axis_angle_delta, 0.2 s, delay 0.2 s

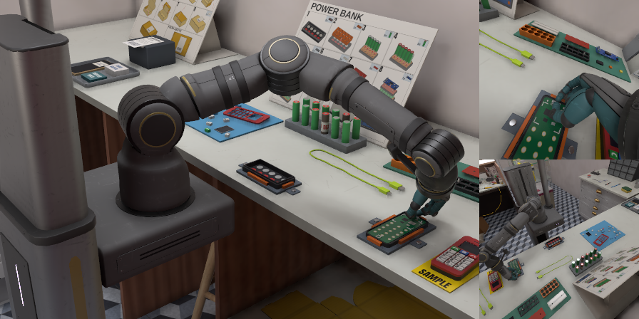R 432 -322 14, -15 40 -91, 98 -8 -20, 0, tips 15 30 91, 16 45 92, 5 37 58. Base. Camera -480 -923 640, 56 70 -44, 78 -63 0

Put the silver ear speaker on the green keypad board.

position: 0.2 0.1 0.0; rotation: 0.42 -0.91 0.00 6.1; thumb: 0.0 0.3 -0.1; index: 0.0 -0.2 -0.1; middle: 0.0 0.0 0.0
base: 0.0 0.0 0.0
